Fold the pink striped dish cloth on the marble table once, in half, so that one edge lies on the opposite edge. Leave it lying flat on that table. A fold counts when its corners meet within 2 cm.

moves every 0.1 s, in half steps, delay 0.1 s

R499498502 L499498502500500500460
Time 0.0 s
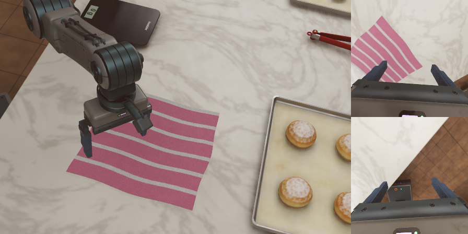C550 R384705340500600500414500449110e341684413 L487705401500600500414500449110e444684474

L517512511496508502460
L545532524490520502460
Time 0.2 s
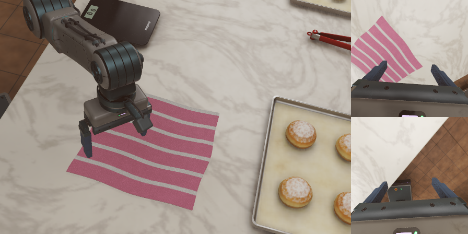C550 R384705340500600500414500449110e341684413 L488706401500600500414500450102e445684474

L575552537487532503460
L595560545489538501479
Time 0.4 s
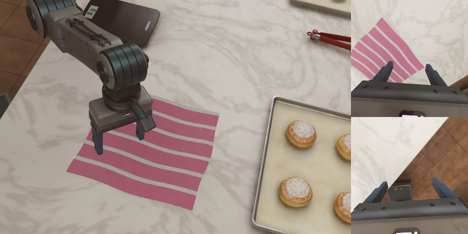C550 R384705340500600500414500449110e341684413 L492710403499600497410498456062e448686478

L602560549490540500500
L603558547490540500500
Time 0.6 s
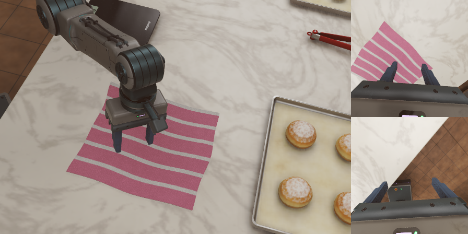C550 R384705340500600500414500449110e341684413 L500715407498600494406496467060e453687483

L602558549490542500500
L600558547488542498500
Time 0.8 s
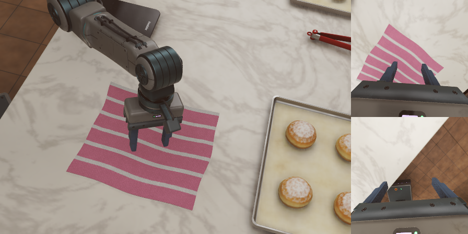C550 R384705340500600500414500449110e341684413 L509720411497600492403495477060e458687487

L602558549487542497500
R497496503 L602558549488540496500
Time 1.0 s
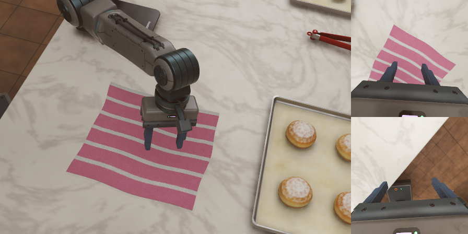C550 R384705340500600500414500449110e341684413 L516724415496599489401495489060e463686491

L602560549491540495500
L600562547491540495500
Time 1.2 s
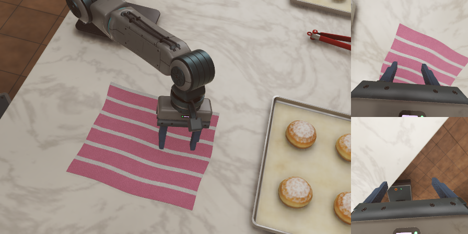C550 R384705340500600500414500449110e341684413 L525729418496599487400496500060e467684494

L591562543489540494500
L580558538487540494500
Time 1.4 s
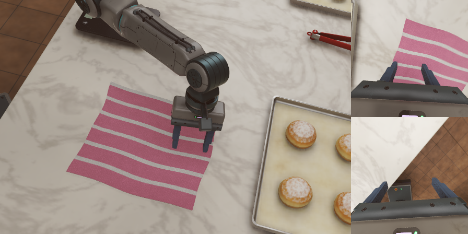C550 R384705340500600500414500449110e341684413 L533735422495599485401497511060e471681495

L557544528488532496500
L532526518491520498500
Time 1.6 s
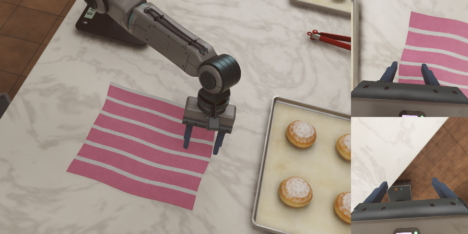C550 R384705340500600500414500449110e341684413 L538739425495598482402499522060e474679496

hold
hold
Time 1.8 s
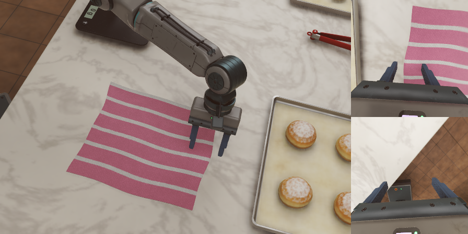C550 R384705340500600500414500449110e341684413 L540741426494598480403500525060e475678497

L496496502
hold
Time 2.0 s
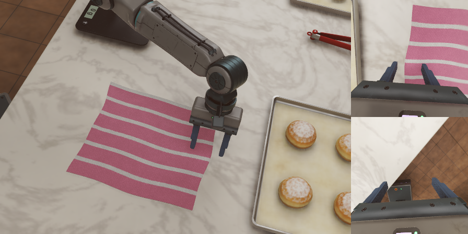C550 R384705340500600500414500449110e341684413 L540741426494598480403500526060e475677497

hold
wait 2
L493492502
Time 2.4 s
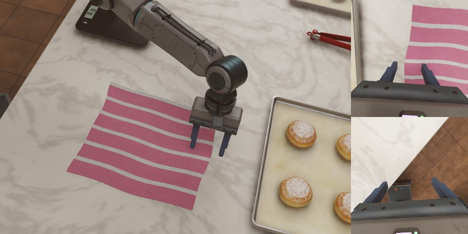C550 R384705340500600500414500449110e341684413 L540741426495598480403500525060e475678497

hold
hold
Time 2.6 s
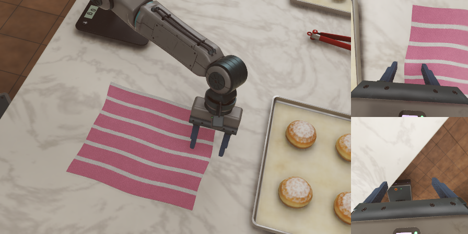C550 R384705340500600500414500449110e341684413 L540741426495598480403500526060e475678497

hold
hold
L497512495500500500462
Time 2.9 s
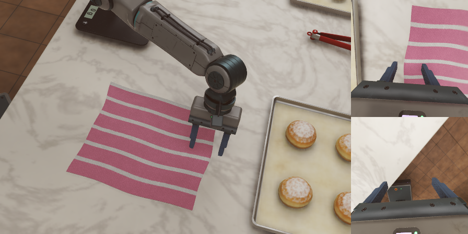C550 R384705340500600500414500449110e341684413 L540740426495598480403500525060e475678497

L498528490
L496528489
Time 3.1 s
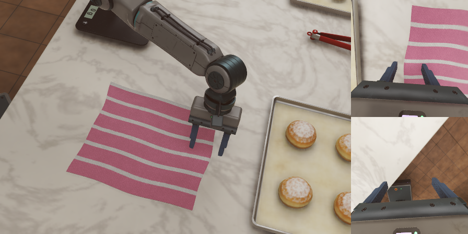C550 R384705340500600500414500449110e341684413 L540741426495598480403500525060e475678497

L497516495
hold
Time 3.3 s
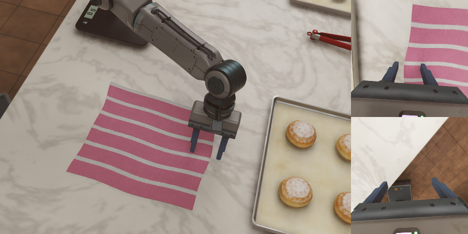C550 R384705340500600500414500449110e341684413 L540744424494598480403499526032e475676494

hold
hold
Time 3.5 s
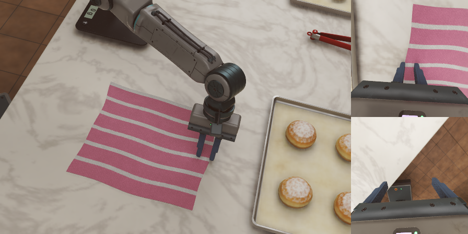C550 R384705340500600500414500449110e341684413 L540745424494598480403500526022e475676494

hold
hold
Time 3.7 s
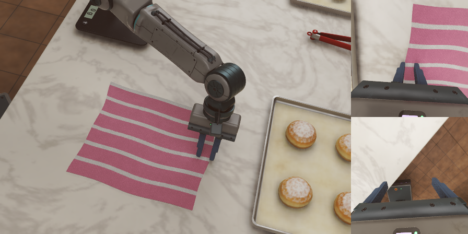C550 R384705340500600500414500449110e341684413 L540745424494598480403500526022e475676494

hold
L496498502
L496502502
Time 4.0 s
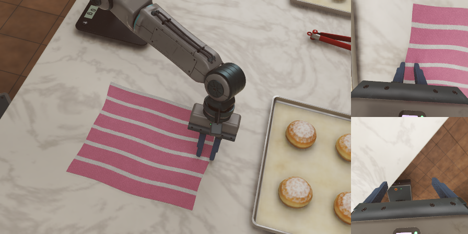C550 R384705340500600500414500449110e341684413 L540745424494598480403500526022e475676494

L496508502
L496510502
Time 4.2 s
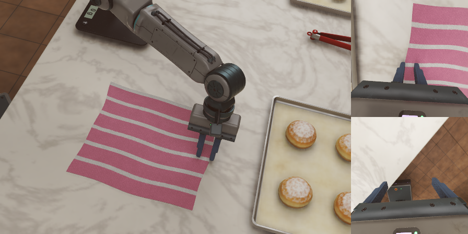C550 R384705340500600500414500449110e341684413 L540746424494598480403500526022e475675494

L496512502
L497510500
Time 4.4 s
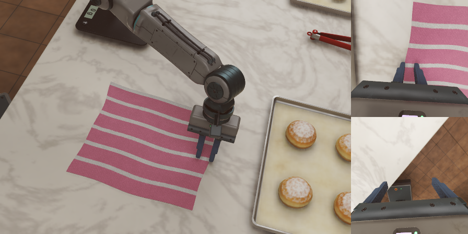C550 R384705340500600500414500449110e341684413 L540747424494598480403500525022e475675493

L496510502
L495496503
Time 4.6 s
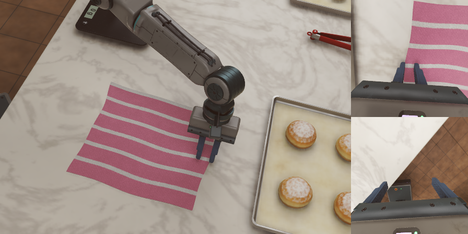C550 R384705340500600500414500449110e341684413 L540747424494598480403500525021e475674493

hold
hold
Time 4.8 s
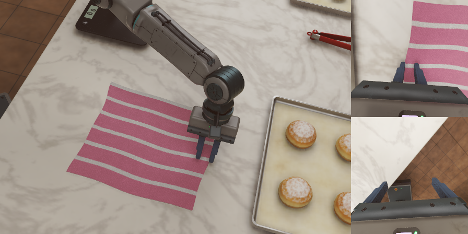C550 R384705340500600500414500449110e341684413 L540747424495598480403500525022e475674493

hold
hold
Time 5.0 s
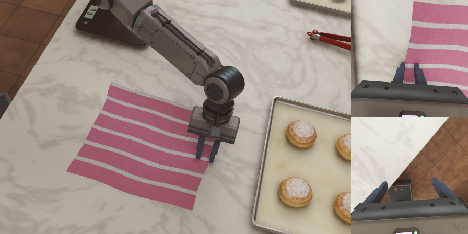C550 R384705340500600500414500449110e341684413 L540747424495598480403500526021e475675493

hold
L497498503
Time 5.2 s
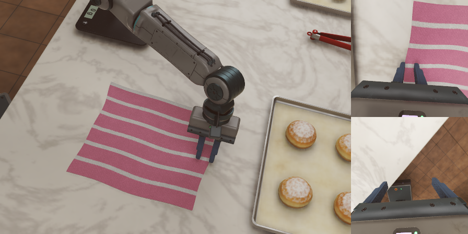C550 R384705340500600500414500449110e341684413 L540747424495598480403500526022e475675493

L497500503498502499494
hold
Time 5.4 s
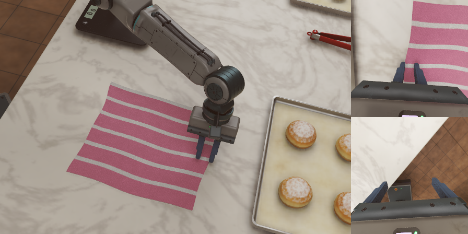C550 R384705340500600500414500449110e341684413 L540747424495598480403500526021e475675493

hold
hold
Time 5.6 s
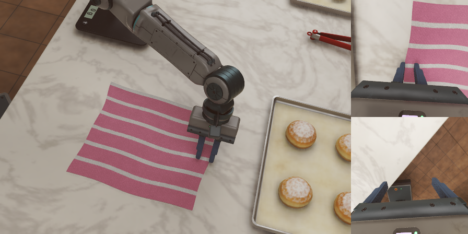C550 R384705340500600500414500449110e341684413 L540747424495598479403500526016e475675493

L496500502500500500494
hold
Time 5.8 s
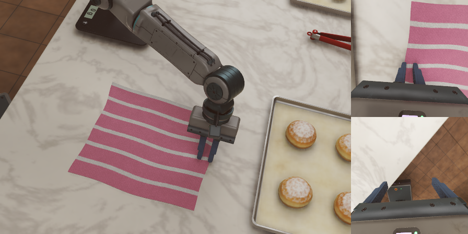C550 R384705340500600500414500449110e341684413 L540747424495598479404501526010e475675493

L496500502500500500497
hold
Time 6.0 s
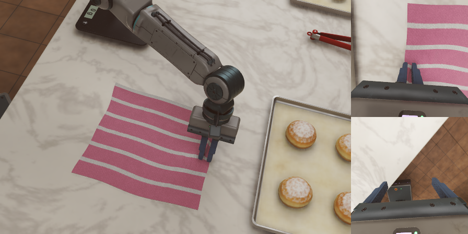C550 R384705340500600500414500449110e341684413 L540747424495598479404500526005e475675493

L496500502500500500497
hold
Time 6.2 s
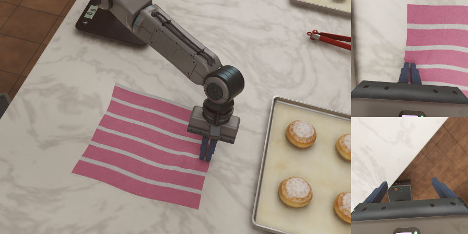C550 R384705340500600500414500449110e341684413 L540747424495598479404501526002e475675493

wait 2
L482472506503500497500
L467444512502500494504
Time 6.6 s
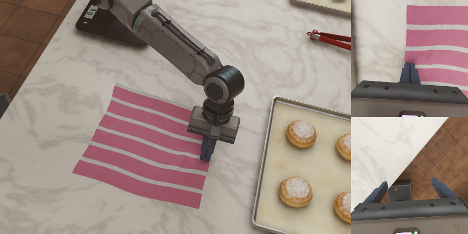C550 R384705340500600500414500449110e341684413 L540747424495598479404500526002e475676494

L445416517503500493500
L423400525501498493500
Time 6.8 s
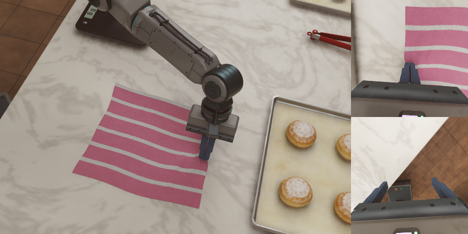C550 R384705340500600500414500449110e341684413 L538743424497598480404502526002e472682498

L407396530501498496500
L393398534501500496500
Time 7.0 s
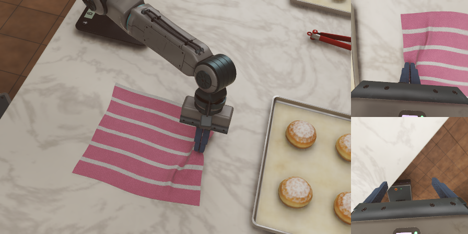C550 R384705340500600500414500449110e341684413 L532736426499598481403504526002e469689504

L384404535501500496500
L376414536502500494500
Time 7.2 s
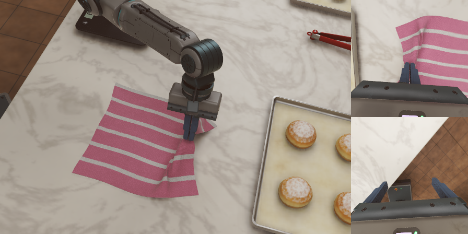C550 R384705340500600500414500449110e341684413 L526730428500598481403505525002e468691506

L369432538502500491500
L365450540500500490500
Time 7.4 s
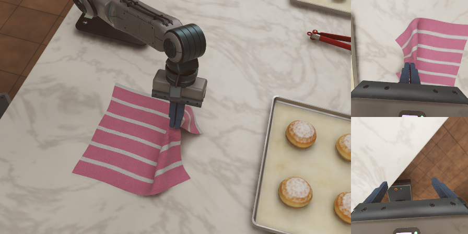C550 R384705340500600500414500449110e341684413 L515721431502598481404507525002e462698512

L364480542500498490500
L365508540502498491500
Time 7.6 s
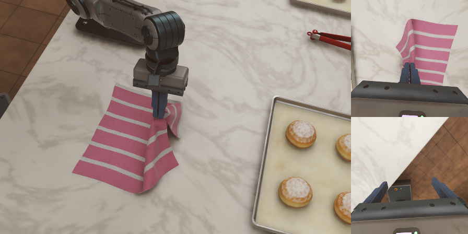C550 R384705340500600500414500449110e341684413 L504718434505598481404510526002e456703515

L375544538505498494500
L386572534507500498500
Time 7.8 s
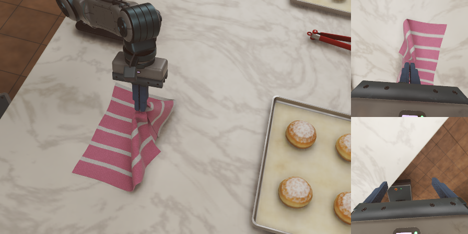C550 R384705340500600500414500449110e341684413 L497718436508598482404512525002e452706516

L403594528507500501500
L422602524507500501500
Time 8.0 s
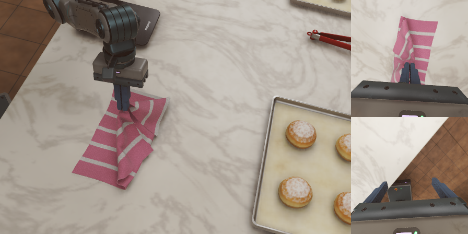C550 R384705340500600500414500449110e341684413 L485725439509598484404513525002e439713519

L445580517504500501500
L468548511
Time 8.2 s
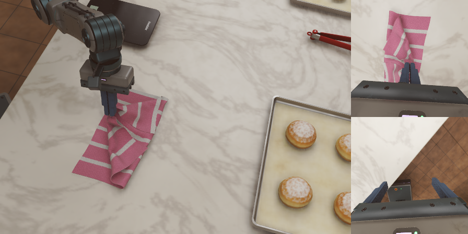C550 R384705340500600500414500449110e341684413 L479733440508599486404512525002e432715521

hold
hold
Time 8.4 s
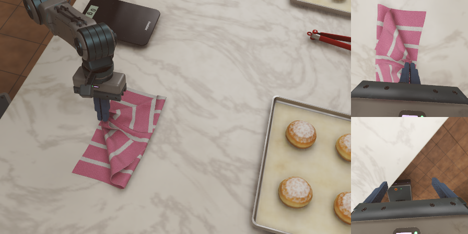C550 R384705340500600500414500449110e341684413 L477737441508599486404512525002e431716522

hold
hold
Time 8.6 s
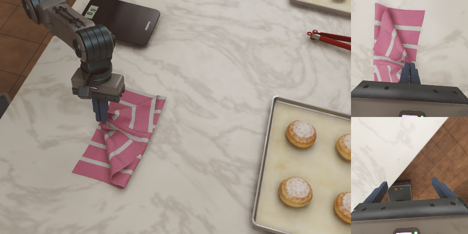C550 R384705340500600500414500449110e341684413 L476737441508599486404511525002e430716522

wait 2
L500496503
hold
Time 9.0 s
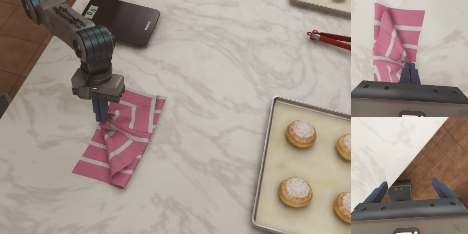C550 R384705340500600500414500449110e341684412 L476737441508599486404511525002e430716522

hold
L500498503
hold
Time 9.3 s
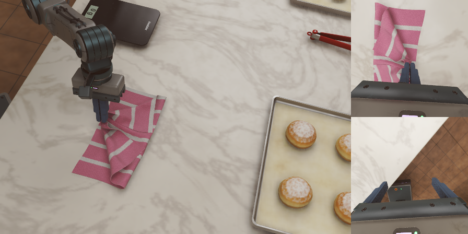C550 R384705340500600500414500449110e341684413 L477737441508599486404511525002e430716522

L499498502
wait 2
L494512508503500497500
L487526516503500493500
